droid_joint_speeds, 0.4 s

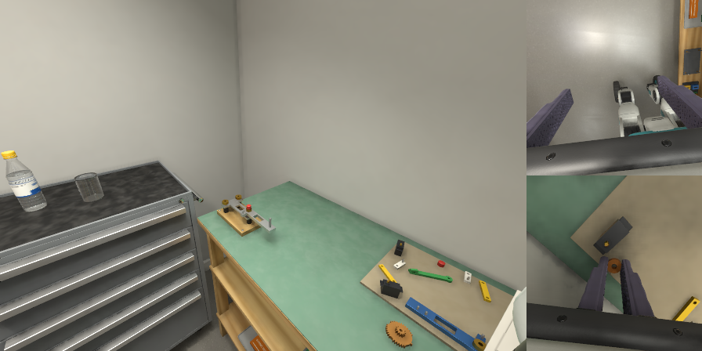R joints 94 92 120 29 59 74 116, -94 -818 38, 0 0 -100, 80 60 0, 20. L joints 125 39 -99 102 -60 98 -117, 409 163 319, 0 0 -100, 0 -100 0, 128. Torso joints 408. Base. Head -40 25. Camera 141 -59 560, 70 -58 -42, -64 -77 0

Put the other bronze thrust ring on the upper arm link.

[-0.32, -0.13, -0.30, 0.13, 0.59, 0.25, -0.12, 1.00, 0.00, 0.00, 0.00, 0.00, 0.00, 0.00, 0.00, 0.00, 0.000, 0.000, 0.000, 0.000, 0.00, 0.00]
